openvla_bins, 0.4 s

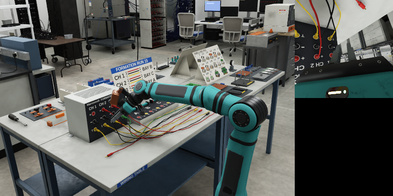R -176 109 1530, -71 67 21, 6 36 -93, 20. Camera 795, -5 -94 -35

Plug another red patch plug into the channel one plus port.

134 176 114 123 34 93 45
